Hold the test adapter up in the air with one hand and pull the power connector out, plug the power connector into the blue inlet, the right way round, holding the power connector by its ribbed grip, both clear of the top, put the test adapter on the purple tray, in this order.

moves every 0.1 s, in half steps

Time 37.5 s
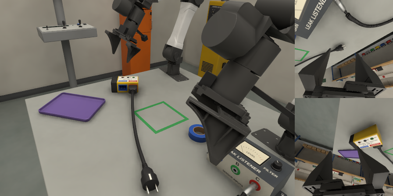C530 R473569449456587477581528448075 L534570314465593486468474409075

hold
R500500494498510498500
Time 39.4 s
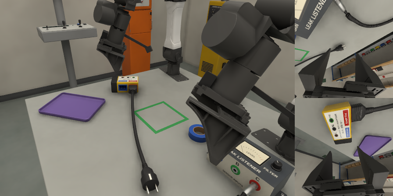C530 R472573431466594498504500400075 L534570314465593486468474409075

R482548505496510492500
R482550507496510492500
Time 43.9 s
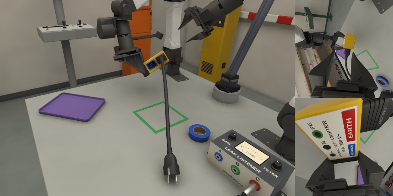C530 R500573424527589463487465407065 L529542419432570522559570460050

L482514493498496502500
L469530481494494502500
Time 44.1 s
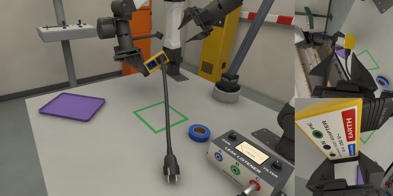C530 R500573424527589463487465407065 L527543419431570521559570461050

L459548474492490500500
L455558468492488500500
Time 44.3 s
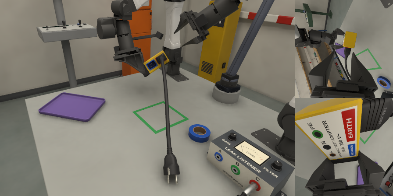C530 R500573424527589463487465407065 L523547416431570517561570461050

L453562470492488500500
L451562470494490500500
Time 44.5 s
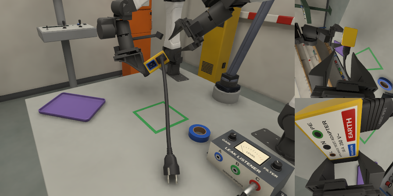C530 R500573424527589463487465407065 L519552414430570514562569462050

L449558478
L451552486498498498500
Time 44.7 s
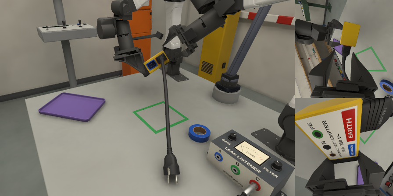C530 R500573424527589463487465407065 L514556412429570512562569463050

L456542494
L460534496500502500500
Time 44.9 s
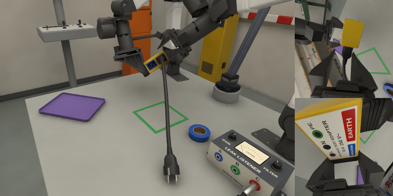C530 R500573424527589463487465407065 L510559412430570512563569464050

L474526497
L486520499
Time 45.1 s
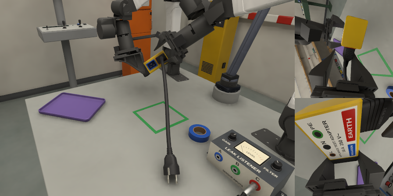C530 R500573424527589463487465407065 L508560412429569512562570464050

hold
hold
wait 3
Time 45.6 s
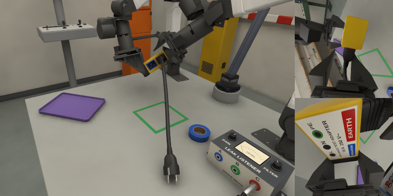C530 R500573424527589463487465407065 L508560412429569512562570464050

L514518505504502496500
L526522509506504494500
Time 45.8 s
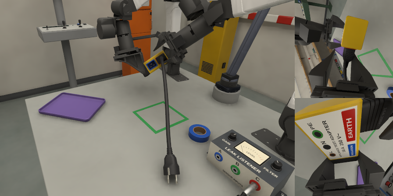C530 R500573424527589463487465407065 L508561412429570513562570464050

L524518507506502496500
L514500507506502500460
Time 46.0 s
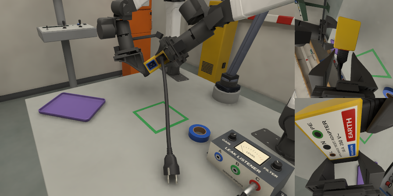C530 R500573424527589463487465407065 L511564412432572514564568464050

L506488508506502502460
L504488506504502502460
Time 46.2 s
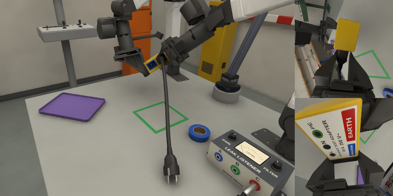C530 R500573424527589463487465407065 L510563413430570515563570465026

L512498500500502498474
hold
